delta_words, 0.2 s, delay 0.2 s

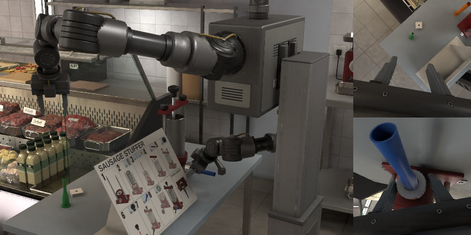R 55 788 1856, -49 67 56, -42 39 -82, 62. L -388 430 1493, -5 93 37, 99 0 14, 60. Base. Camera 842, 0 29 96, 100 0 0

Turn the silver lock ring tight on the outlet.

R up 1 tipaway 4 tipright 2 close 14 L right 0 B500500500
